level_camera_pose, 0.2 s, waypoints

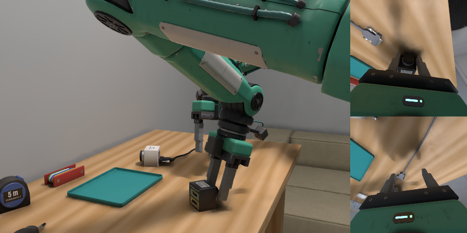R 98 263 947, -4 98 -21, 86 14 48, 73. L 90 309 768, -25 96 -11, 40 0 -92, 46. Camera 341, 0 19 98, 100 0 0
R525566487496598479586514548073 L523577442475596489540500408046

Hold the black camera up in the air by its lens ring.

L522578442475596489540500408046
